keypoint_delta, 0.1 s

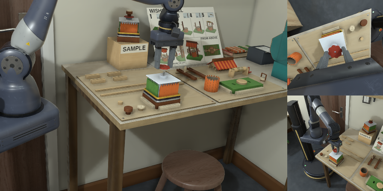R 98 362 1141, -2 100 1, -87 -1 -49, 44. Base. Camera 507, 3 39 92, 100 -7 0

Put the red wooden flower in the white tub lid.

R502508502495500494511502503
